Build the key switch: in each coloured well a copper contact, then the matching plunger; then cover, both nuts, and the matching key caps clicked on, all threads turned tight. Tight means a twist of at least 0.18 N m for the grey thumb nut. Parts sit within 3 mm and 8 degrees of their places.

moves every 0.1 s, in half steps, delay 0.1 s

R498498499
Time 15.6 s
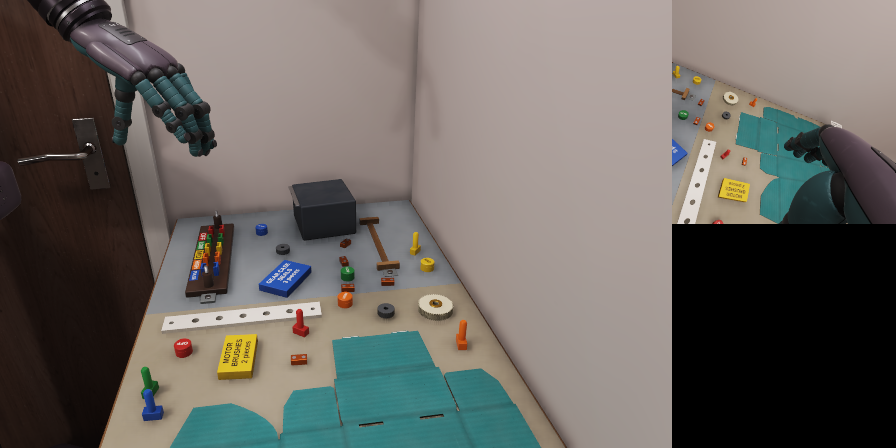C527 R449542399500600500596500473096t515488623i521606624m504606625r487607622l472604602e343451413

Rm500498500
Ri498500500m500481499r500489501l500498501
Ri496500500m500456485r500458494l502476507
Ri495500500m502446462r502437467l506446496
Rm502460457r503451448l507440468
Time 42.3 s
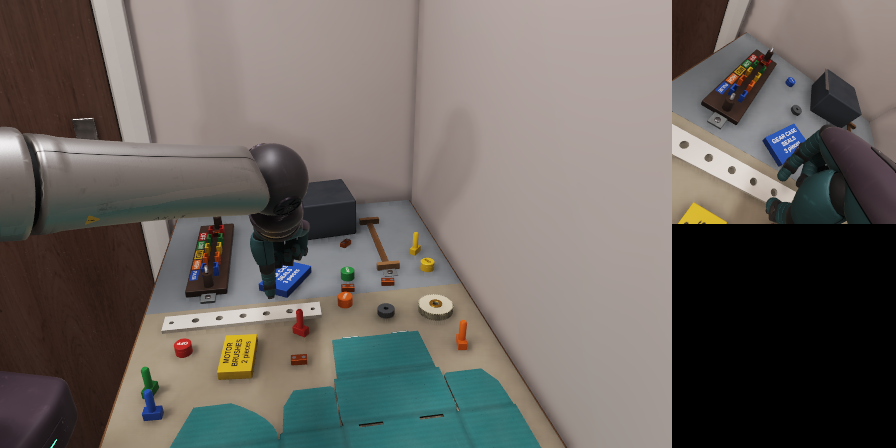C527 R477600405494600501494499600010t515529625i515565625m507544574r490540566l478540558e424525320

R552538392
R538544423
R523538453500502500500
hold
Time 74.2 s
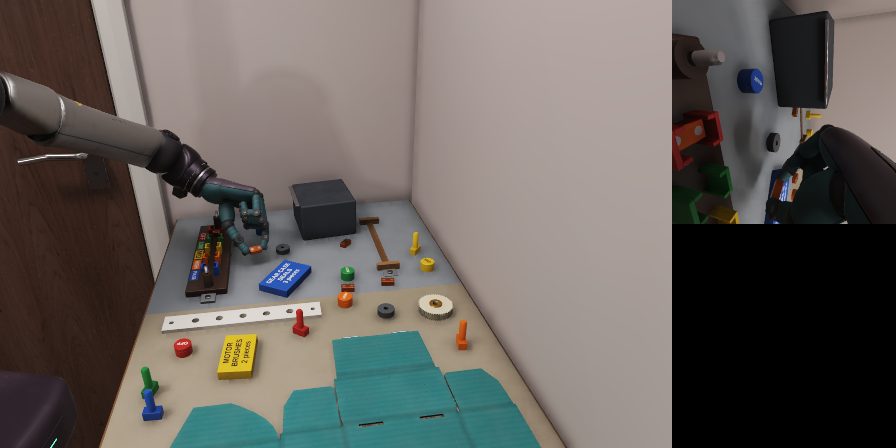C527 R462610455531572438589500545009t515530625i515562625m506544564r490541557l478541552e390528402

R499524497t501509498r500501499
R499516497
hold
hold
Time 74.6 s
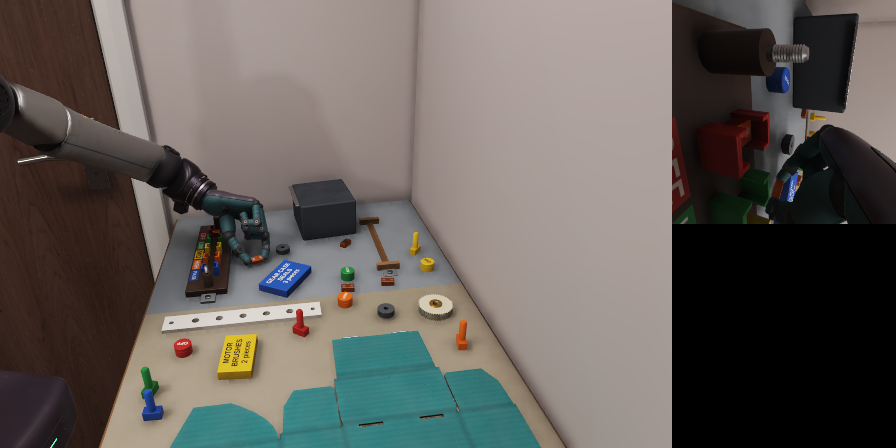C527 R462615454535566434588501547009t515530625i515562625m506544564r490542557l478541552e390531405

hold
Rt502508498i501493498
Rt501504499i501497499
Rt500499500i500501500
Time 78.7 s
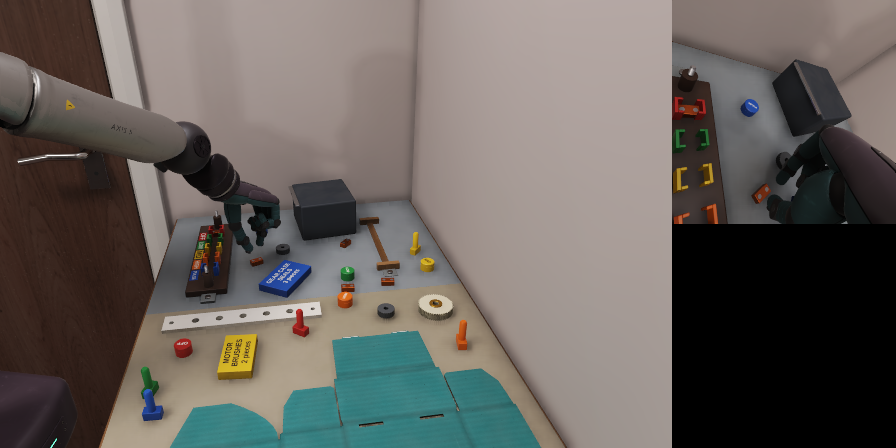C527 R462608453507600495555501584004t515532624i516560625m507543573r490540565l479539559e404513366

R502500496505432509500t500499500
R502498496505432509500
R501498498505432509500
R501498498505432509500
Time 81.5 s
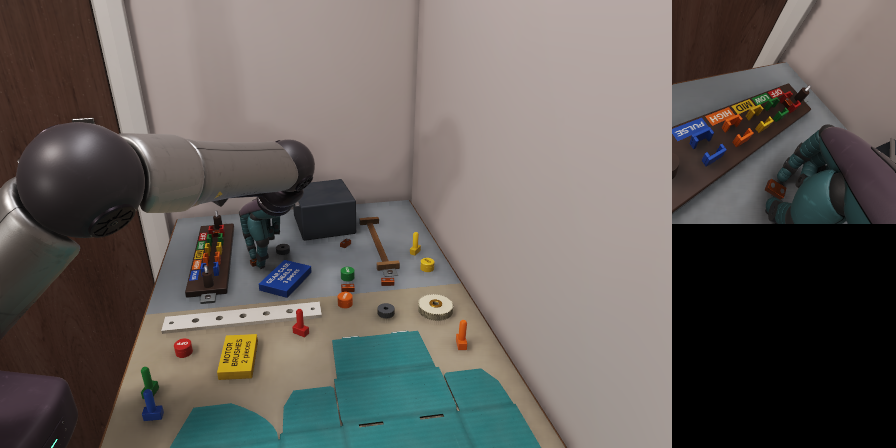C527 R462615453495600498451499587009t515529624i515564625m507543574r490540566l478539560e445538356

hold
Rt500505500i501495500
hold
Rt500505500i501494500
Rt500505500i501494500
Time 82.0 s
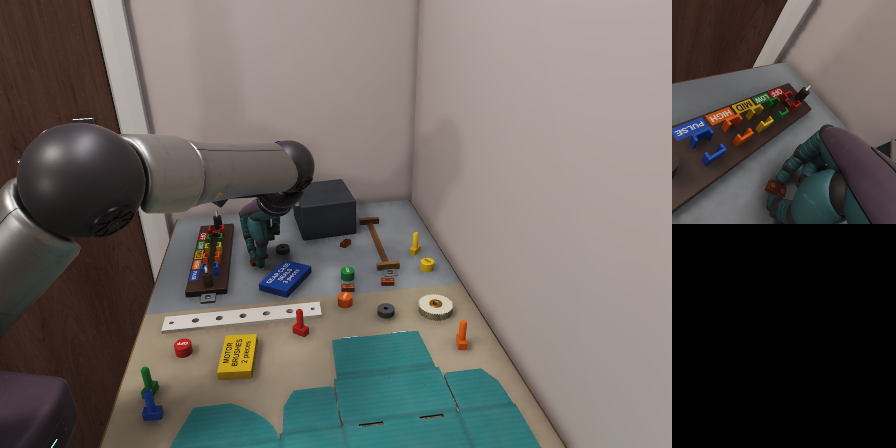C527 R462616453495600498451499587004t515533624i516561626m507543574r490540566l478539560e445538356

Rt500505500i501494500
Rt500501499i500497499
Rt500503499i500496498m500500499r500500498l500500499
Rm500500498r500500497l500500498
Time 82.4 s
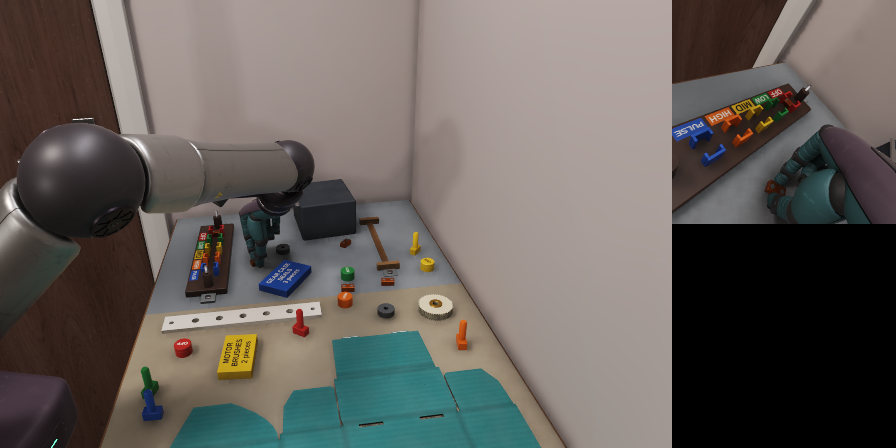C527 R462615453495600498451499587002t515534625i516558626m507543574r490540566l478539560e445538356

R499504497t500504499i501495499m500500497
R499508497l501500498
R498510499
hold
R497510496499500502500
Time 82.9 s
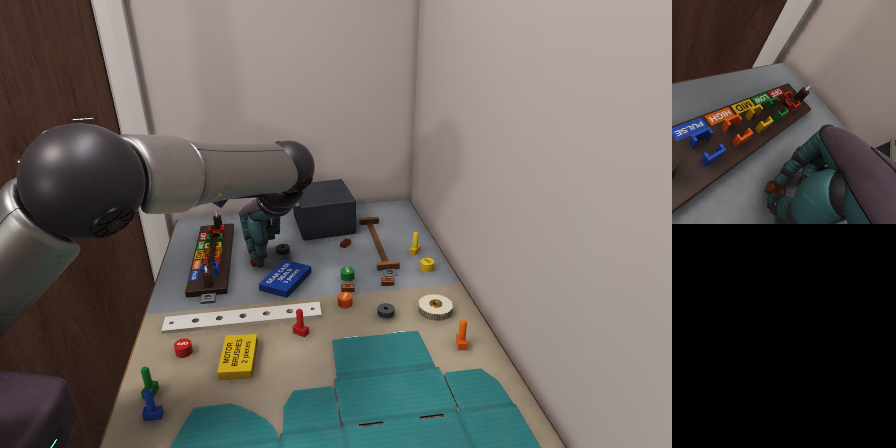C527 R462616453495600498451499587001t515534625i516557626m507543571r490540563l479539557e446539356

hold
Ri500497499m500500499r500501499
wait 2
R497502496t500508498i501493498m500500499r500500499l500501499
R497492496i501492498m500500497r500500497l500500498
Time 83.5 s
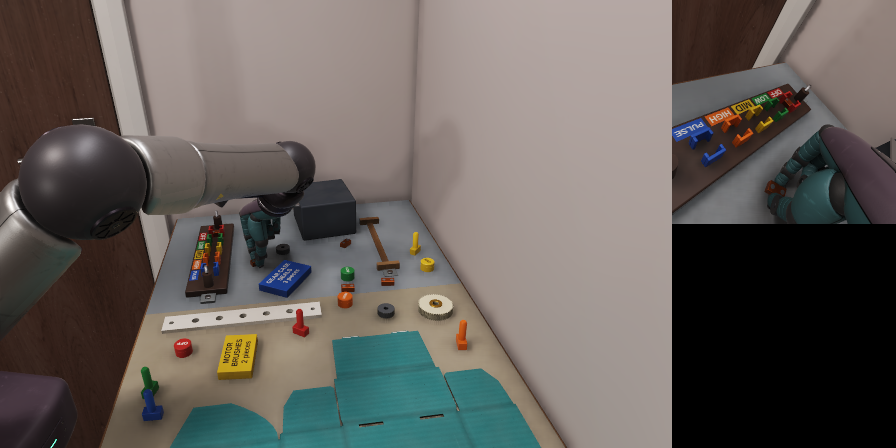C527 R462616453494600498451499587001t515534624i516558626m507543570r490541563l479539557e446539356

R497484496t501509498l500500498
R495474497501504498500m500500497r500500497l500500498
R478456496501518498500i501492497m500500497r500501498l500501498
R455442492500536500500
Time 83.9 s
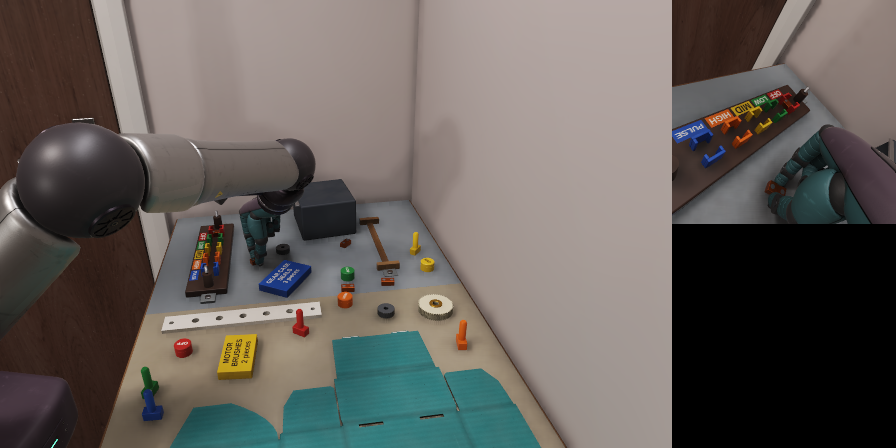C527 R462614453494600498451499587001t515535625i516558626m507544567r490541560l479540555e445538355

R425448486498550499500
R404464482498556499500m500501499r499501499l500501499
R409488482498550499500
R427504485500540500500
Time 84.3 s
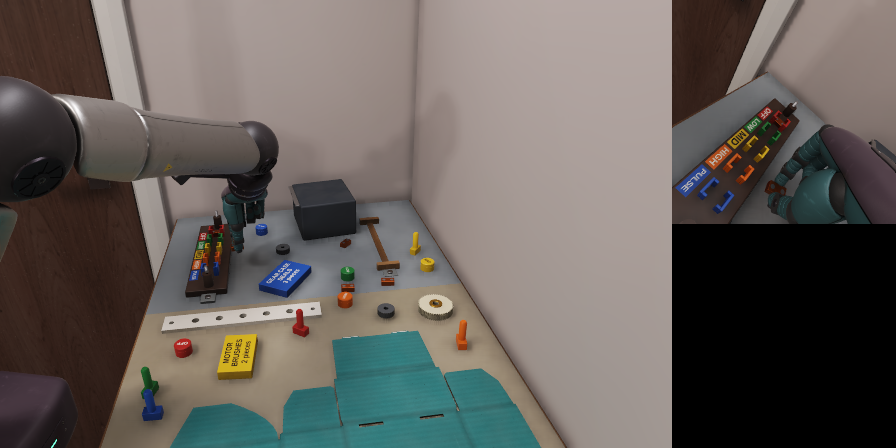C527 R453606451494600499473500596001t515535625i516557626m507544565r490542558l478541553e432525351

R457510488500524500500
hold
hold
hold
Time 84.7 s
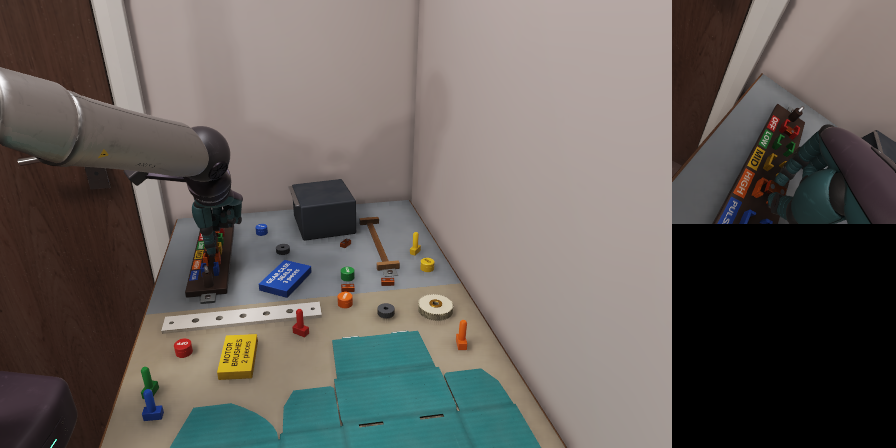C527 R444607450494600499490500600001t515535625i516557626m507545565r490542558l478541552e421519349

R496498498
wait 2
R497500501500502500500
R496502500
R496504500
R496506500
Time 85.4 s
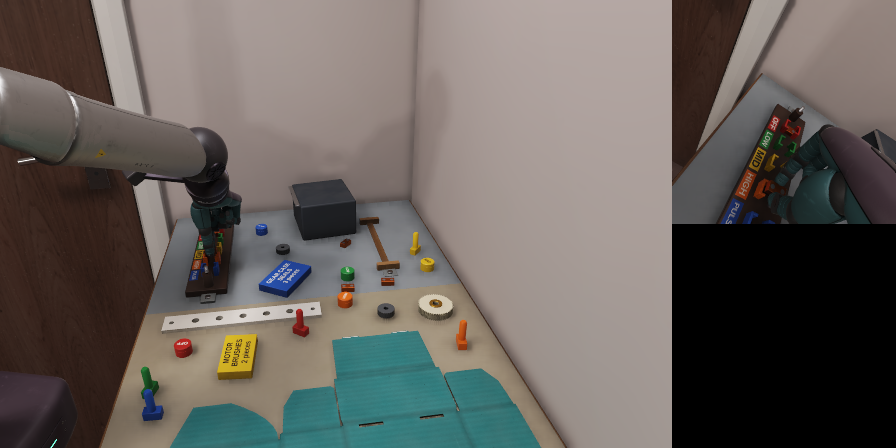C527 R443607450494600499491500600001t515535625i516557626m507545565r490542558l478541552e421518349

R498508499
R498508499
R499506497501500498500
hold
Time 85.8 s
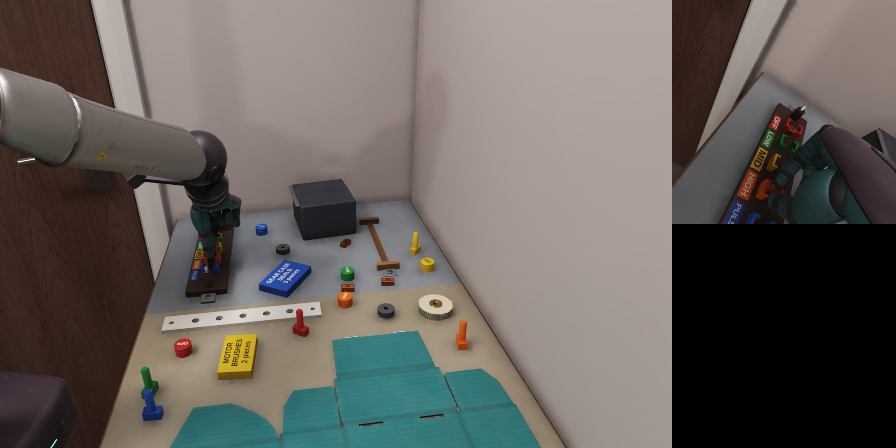C527 R443608450494600499491500600001t515535625i516557626m507545565r490542558l478541552e422519349

hold
hold
R498494499
R498490499
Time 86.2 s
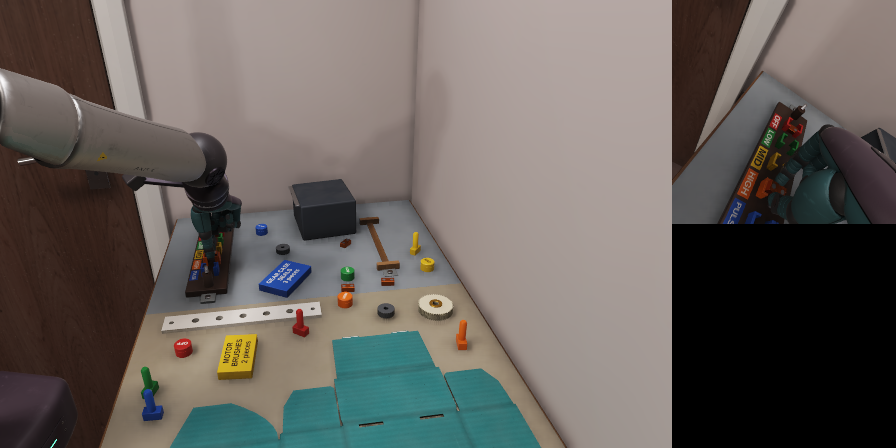C527 R443609450494600500491500600001t515535625i516558626m507545565r490542558l478541552e422519349

R498490499
R498492499
R498496499
R498500499
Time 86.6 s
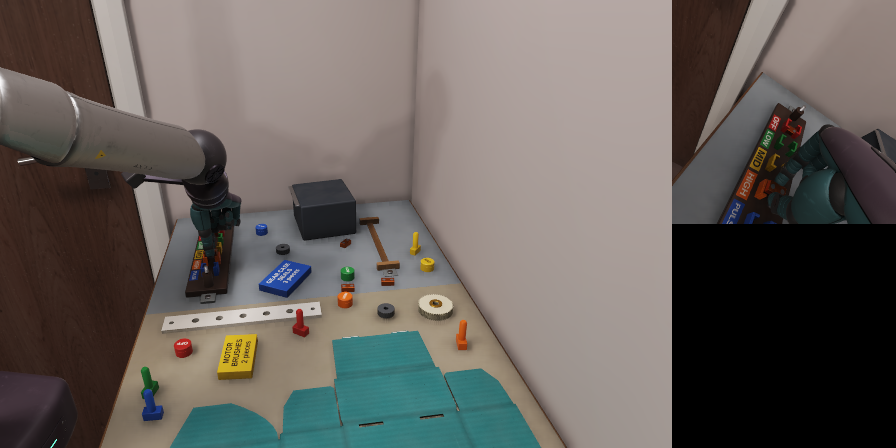C527 R443608450494600500491500600001t515535625i516558626m507545565r490542558l478541552e421519349

R498504499
R499508497
hold
hold
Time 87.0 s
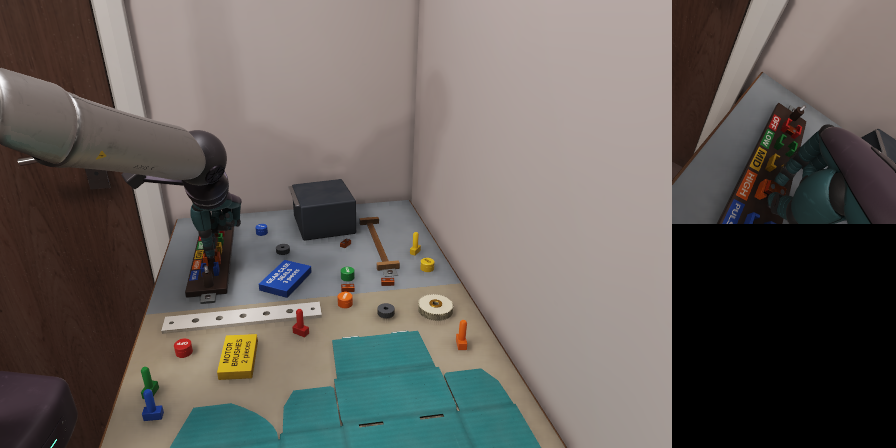C527 R443608450494600500491500600001t515535625i516557626m507545565r490542558l478541552e421519349

R498500499
hold
hold
R498500499
R498502499
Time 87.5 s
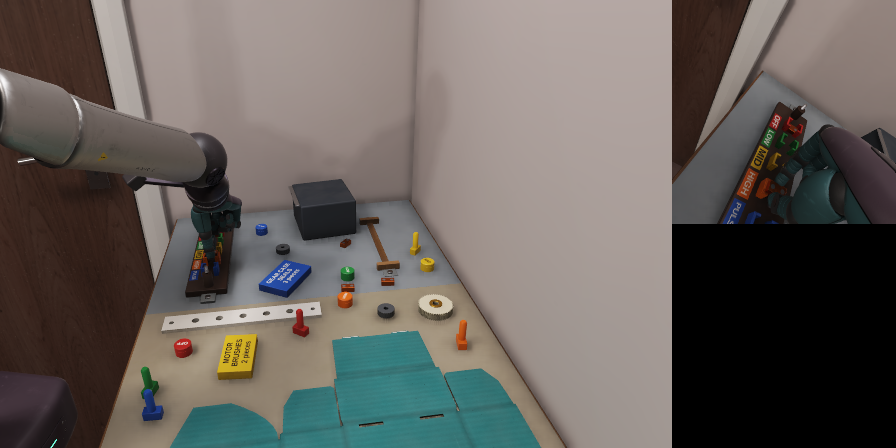C527 R443609450494600500491500600001t515535625i516557626m507545565r490542558l478541552e422519349

R498504499
R498508499
R498510499
R498512499
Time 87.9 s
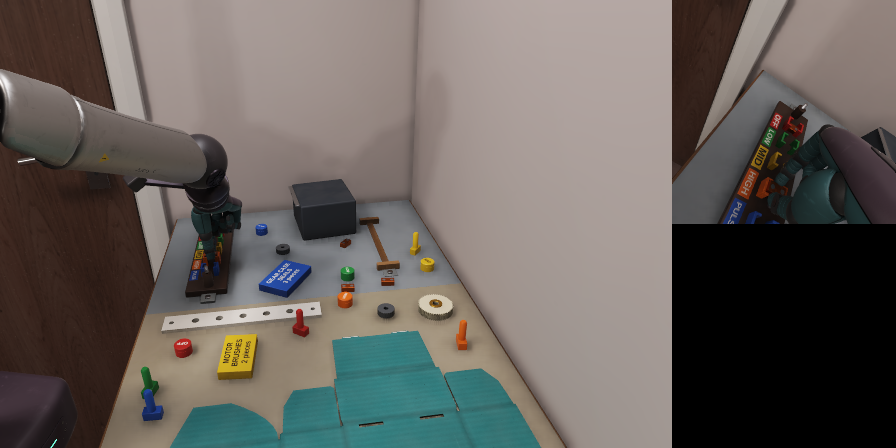C527 R443610450494600500491500600001t515535625i516557626m507545565r490542558l478541552e422519350

R498510499
R498510499
R498508499
hold
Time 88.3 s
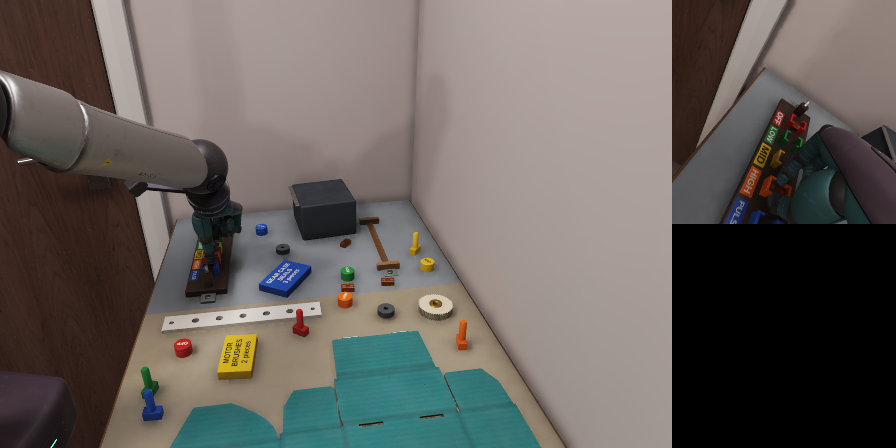C527 R443611450494600500491500600001t515535625i516557626m507545565r490542558l478541552e423520350

hold
hold
R498500499t501507498i501495498
Rt500502499i500498499
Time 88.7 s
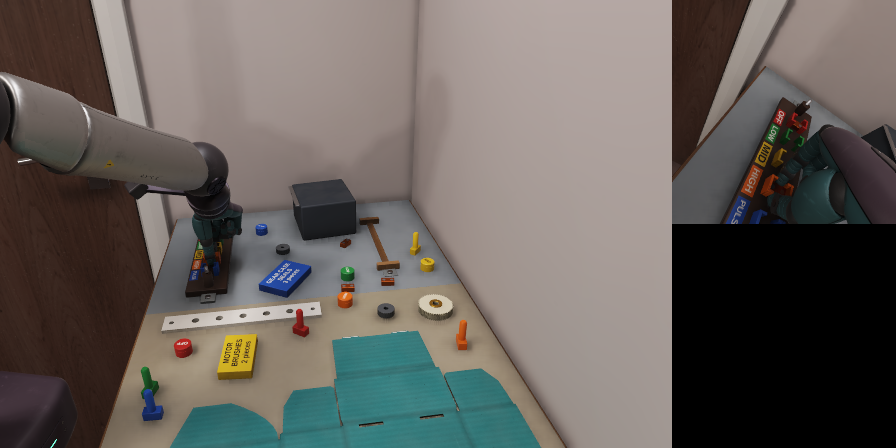C527 R443612450494600500491500600001t515535625i516557626m507545565r490542558l478541552e424520350

Rt500499500i500501500
Rt500497500i500503500
Rt500495500i499505500
Rt500494500i499507500m500498503r500498503l500500502
Ri499505500m500499504r500499505l501498505
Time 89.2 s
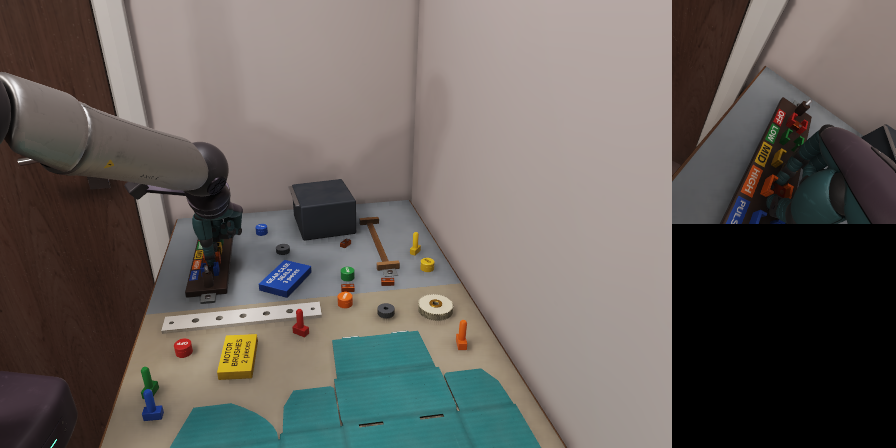C527 R443613450494600500491500600005t516532625i516560625m507545565r490542558l478541552e424520350

Ri499505500
Rt499498499i499505500m499500502r500500503l500499502
Rt499500500i499505501m499500502r500500502l500500502
Rm500500502r500500502
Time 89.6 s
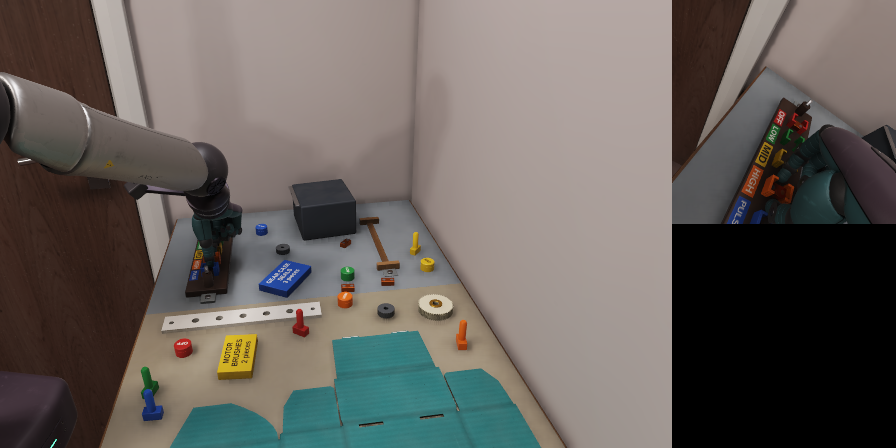C527 R443613450494600500491500600010t515528624i515563625m506543569r490541563l478540557e424520350

R499492497t500503500i500502501m500500505r500499502l501499502
R501484498t501508498i501495499m500500502r500499500l501500499
R500472500m500501498r500500497l501500497
R501460498t500498500i499501500m500500502r500500501l500500501
R521446494500502500500t499495501m500500502l500500502
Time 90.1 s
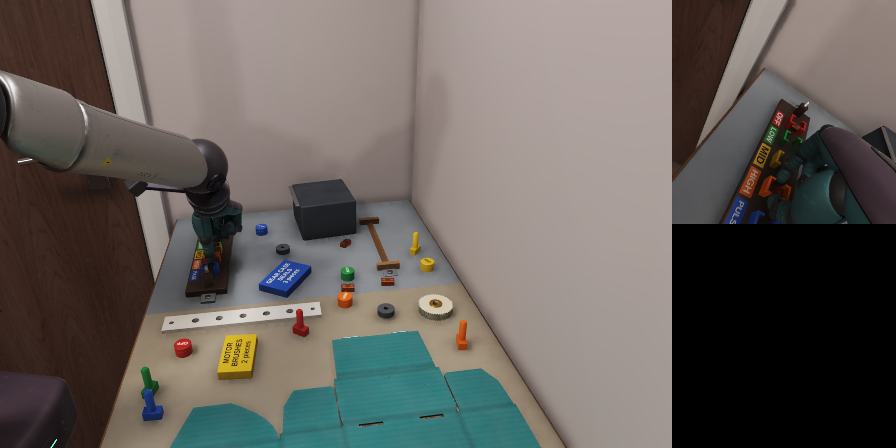C527 R443611450494600500491500600003t516534623i516560624m506544571r490540564l479539557e423519350

R546436487500504500500r500500502
R583438480500506500500t500499501m500500501r500500501
R611446474500506500500
R634460467500506500500
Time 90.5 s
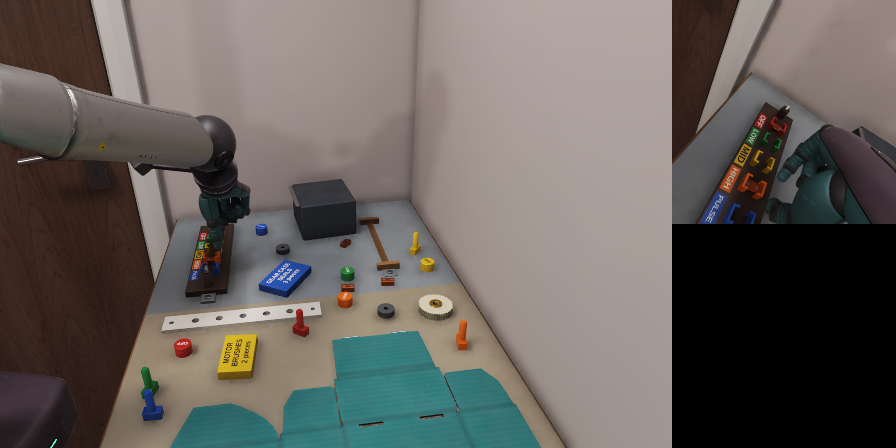C527 R448603449495600500492500600009t515529624i515564625m506543574r490540566l479539559e421518348

R645472466502506501500
R650484466500506500500
R651492464500506500500
R650500466500506500500
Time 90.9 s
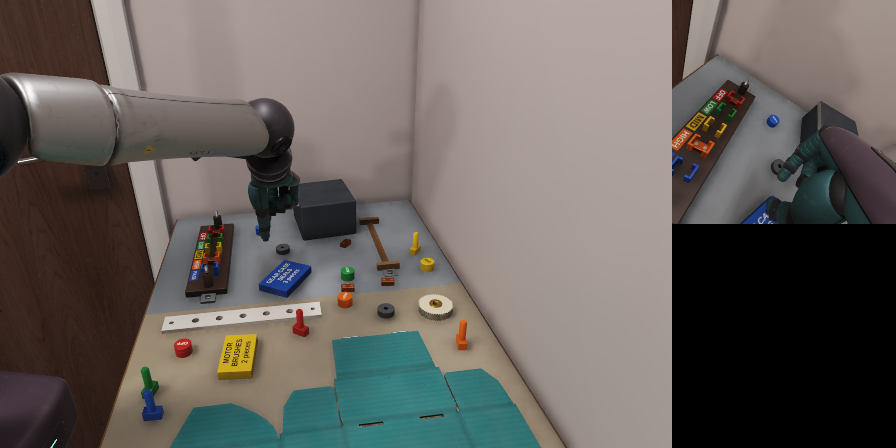C527 R473596444494600501496499600009t515530625i515564625m507543574r490540566l479539559e430524347

R648508465500508500500
R648518465500508500500
R645526466
R633540469501506498500
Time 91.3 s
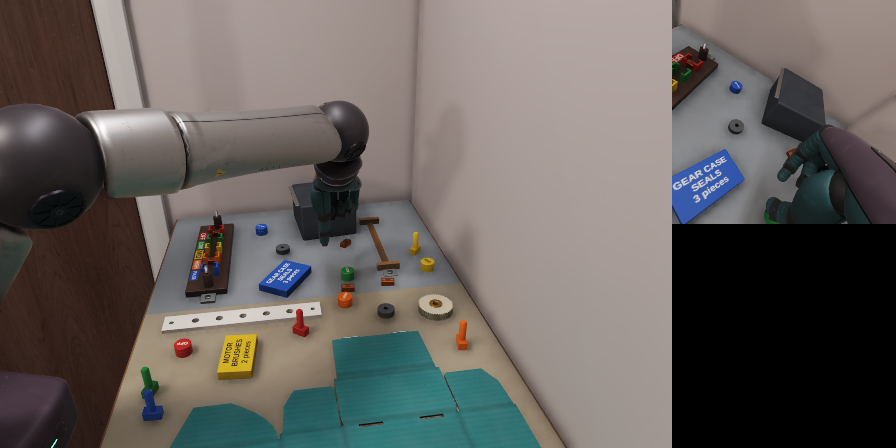C527 R497597439493600501500499600009t515530625i515564625m507543574r490540566l479539559e442534349

R613550473501506498500
R581554479
R549550486501504498500
R523534493
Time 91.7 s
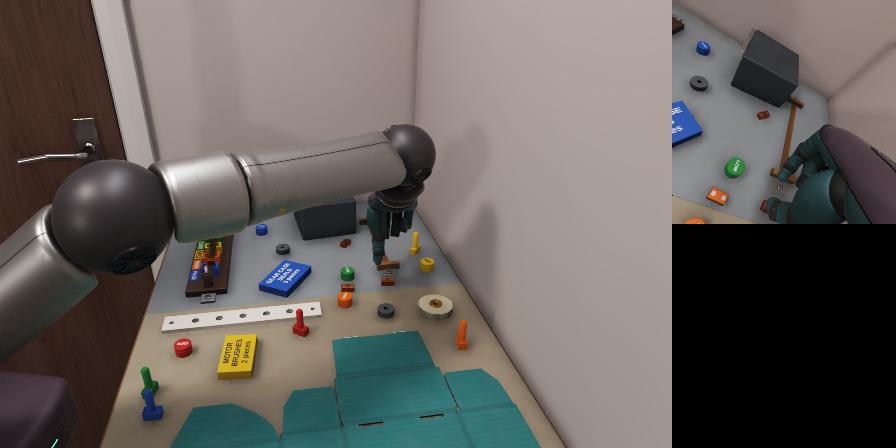C527 R517604434493600501503499600009t515530625i515564625m507543574r490540566l479539559e452547353

hold
hold
hold
hold
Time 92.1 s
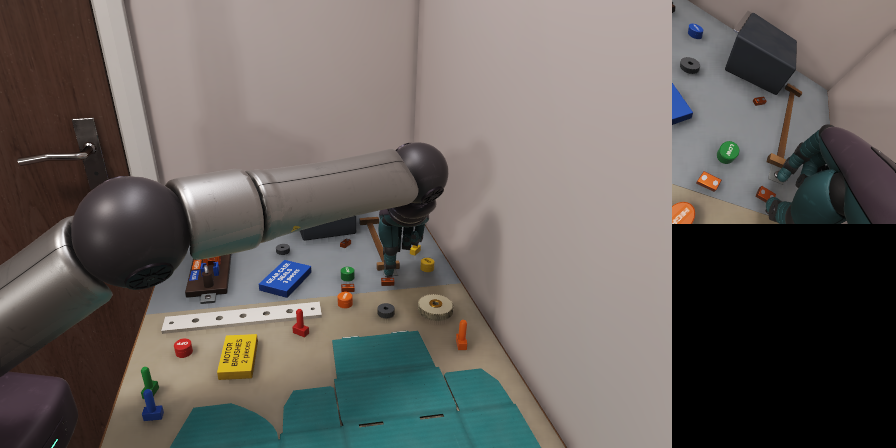C527 R520609434494600502504499600009t515530625i515564625m507543574r490540566l479539559e454550354

R497514496
R497530496
R499538497
R498534499
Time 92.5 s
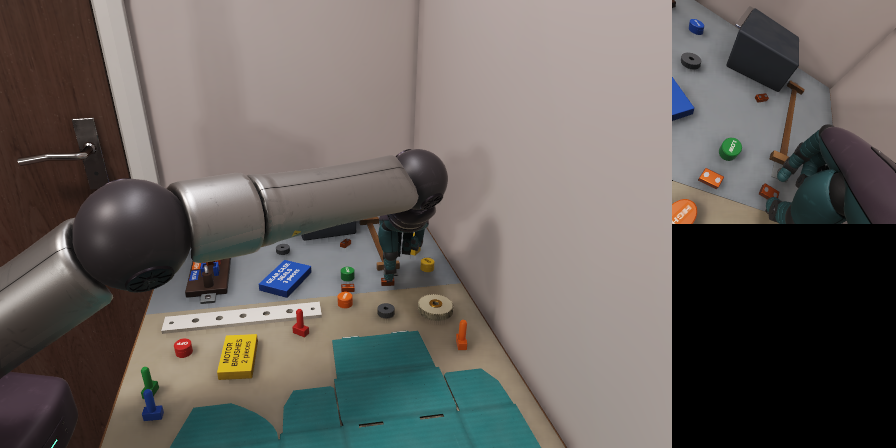C527 R520611434494600502504499600009t515530625i515564625m507543574r490540566l479539559e455551354

R496522498
hold
hold
hold
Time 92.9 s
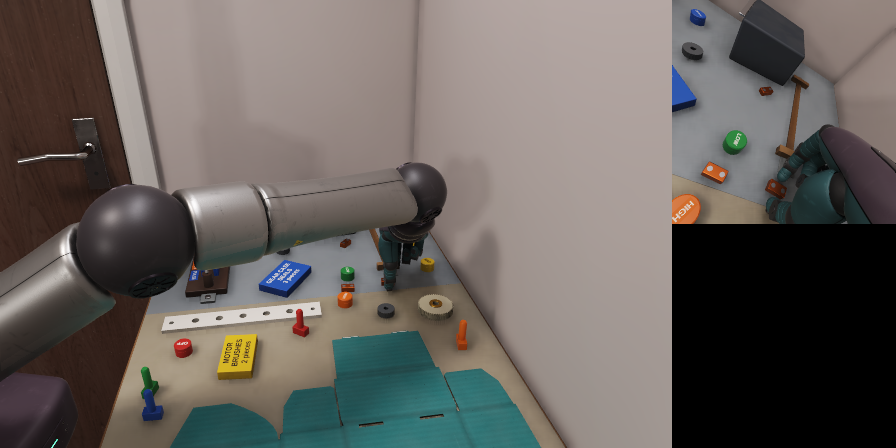C527 R520615434494600502504499600009t515530625i515564625m507543574r490540566l479539559e455552353

Rt500506500i501496500
hold
Rt500506499i500496500
Rt500507499i500496500
R497502501500500500500t500502499i500496500
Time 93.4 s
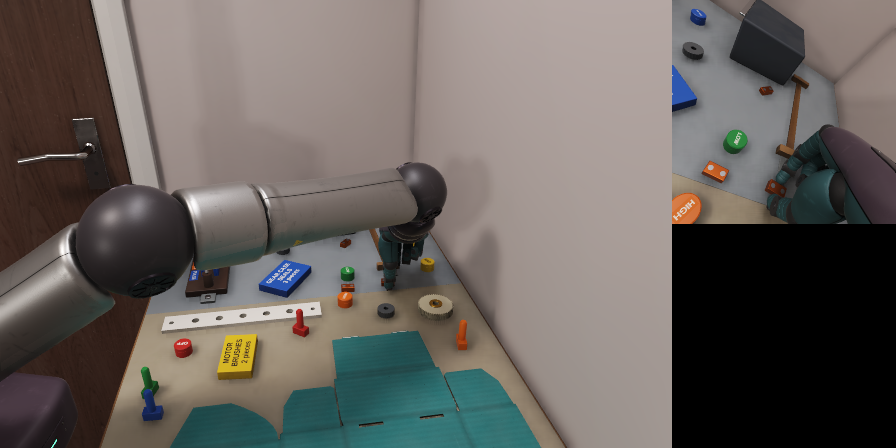C527 R520615433494600501504499600003t515533625i516560625m507543574r490540566l479539559e455552353

Ri501495500
Rt500505499i500497499m500500499r500500499
Rm500500498r500500498l500500499
Ri500499499m500500497r500500497l500500498
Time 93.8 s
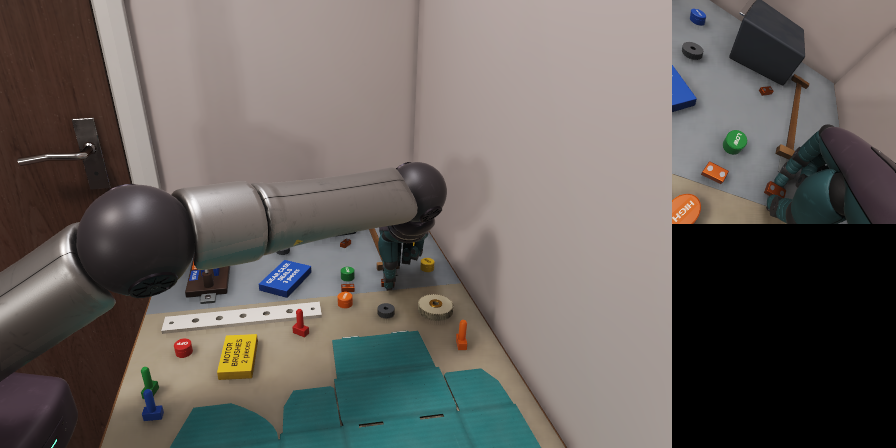C527 R520615434494600501504499600003t515533625i516557625m507543574r490540566l479539559e455552353

R498506499
R497510501m500500498l501500498
hold
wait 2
R497502501t501509497i501495498m500500499r500501499
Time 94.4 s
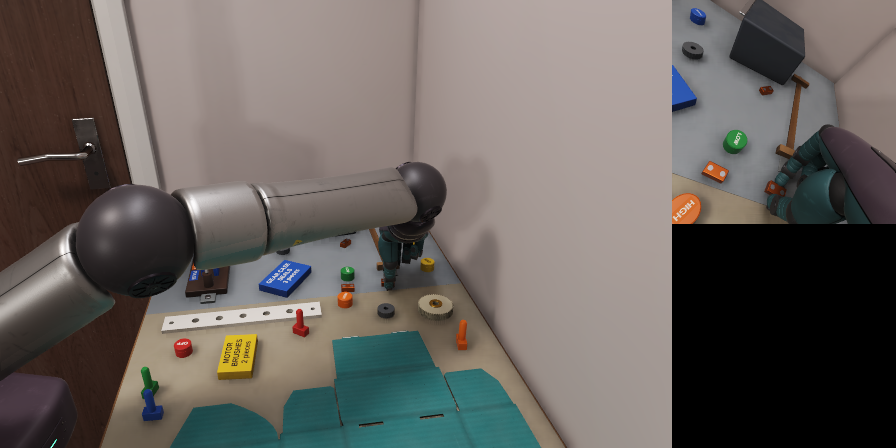C527 R520615433494600501504499600002t515533625i516558625m507544571r490540563l479539557e455552353

R497492501i501494498m500500497r500501498l500501498
R497484501r500500497
R496474500m500500497r500500497l500500498
R480454499t500508498i501494498m500500497l500500498
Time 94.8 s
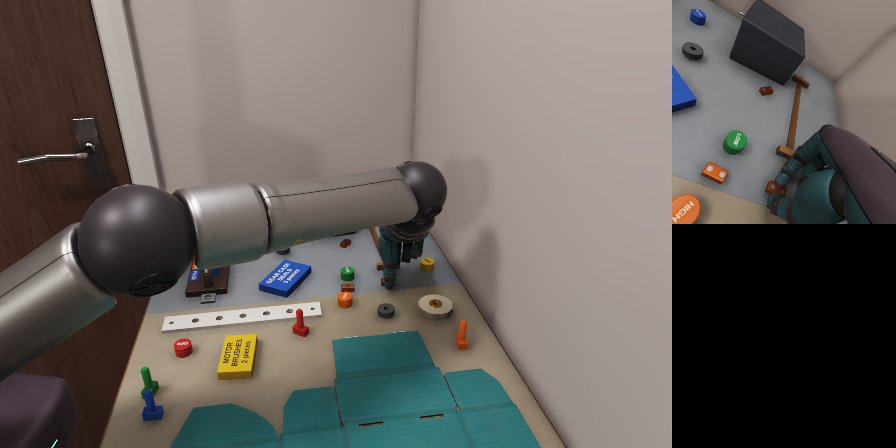C527 R520615434494600501504499600001t515534624i516557625m507544568r490541561l479540555e455552354

R460436500500498500500r500501498l500501498
R424430505500494500500
R391436509
R368450511500492500500t501507498m500501499r500501499
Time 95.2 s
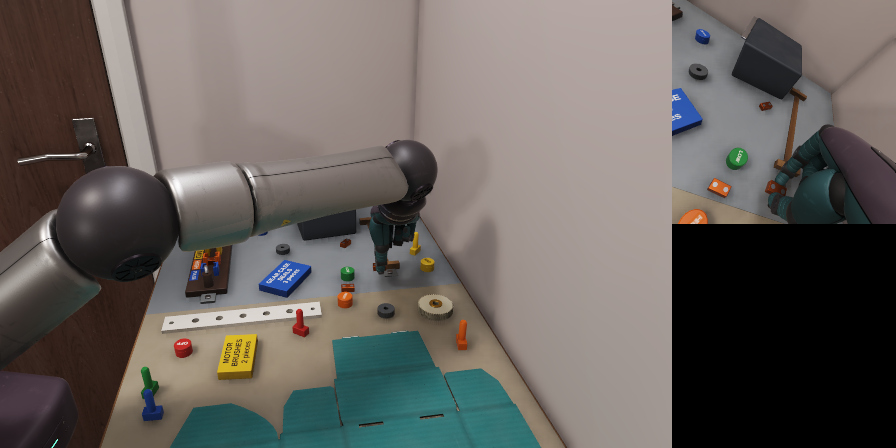C527 R515607434494600501503499600001t515535624i516558625m507544565r490541558l478541553e451546352

R355462510
R350474512499492502500
R348484511499492502500
R347494513499492502500
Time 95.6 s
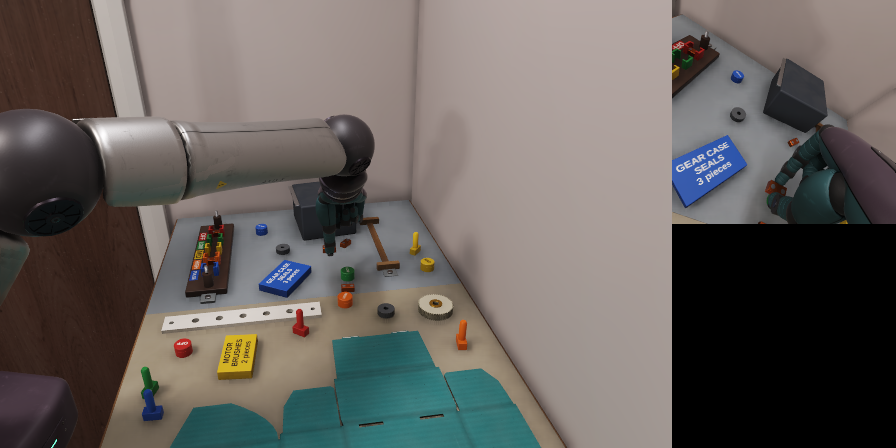C527 R493600436494600501499499600001t515535624i516558625m507545565r490542558l478541553e439531346

R347500513500492500500
R347506513
R351512510500494500500
R361522511499494502500
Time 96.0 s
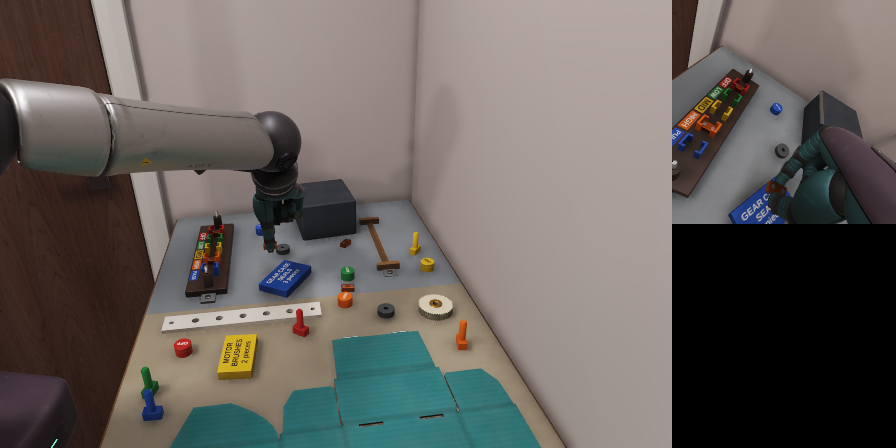C527 R469599439494600500495499600001t515535624i516558625m507545565r490542558l478541553e426522343

R378528508497494501500
R408534507499494502500
R438534503500496500500
R466526501
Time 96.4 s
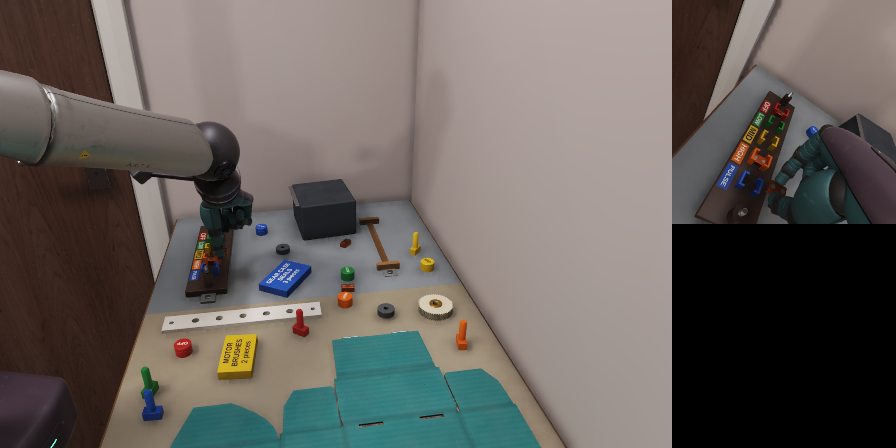C527 R448603440494600499492500600001t515535624i516558625m507545565r490542558l478541553e417517343

hold
hold
R496500498
hold
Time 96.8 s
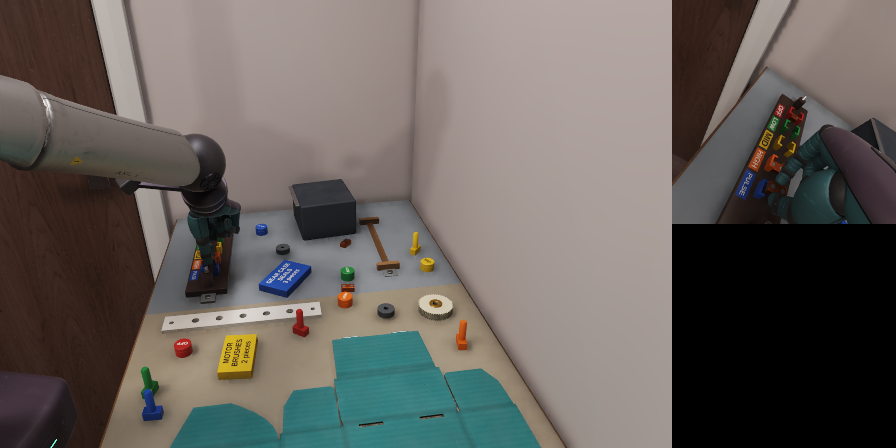C527 R444607441494600499491500600001t515535624i516558625m507545565r490542558l478541553e417517343

hold
R498500499501500503500
R498504499500502504500
R500506500
R498506499
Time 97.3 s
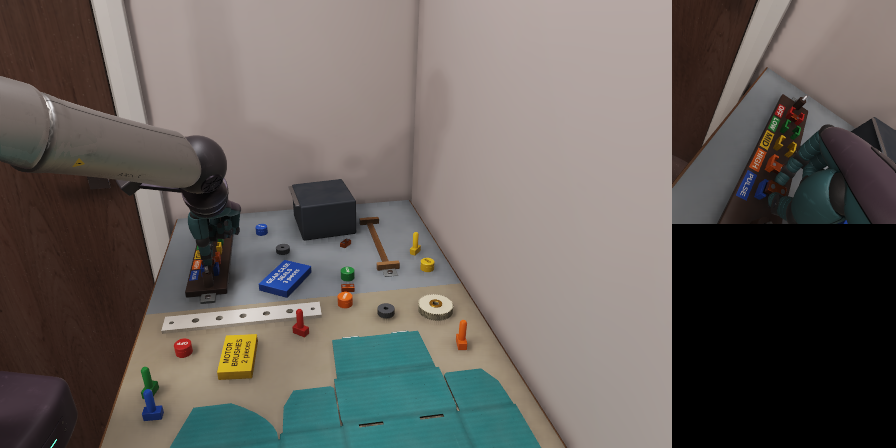C527 R444607441493600500491500600001t515535624i516558625m507545565r490542558l478541553e418517343

R498506499
R498508499
hold
hold
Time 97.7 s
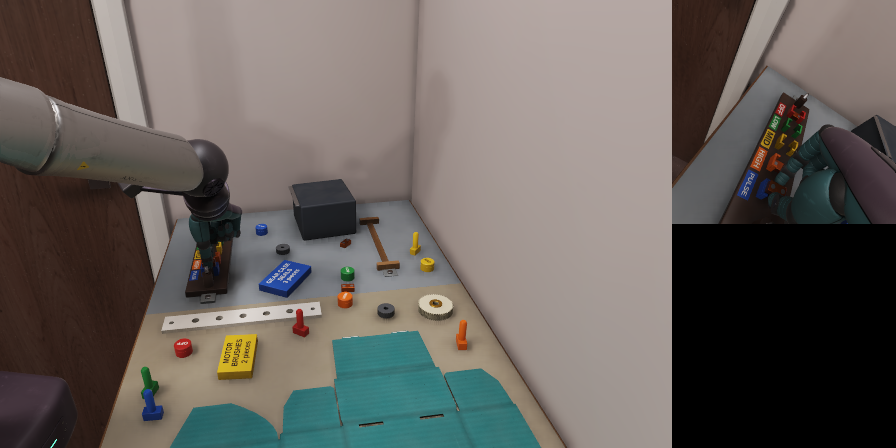C527 R444609441492600500492500600001t515535624i516558625m507545565r490542558l478541553e419517343

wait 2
R497500496
R497502496
R497504496
R498506499
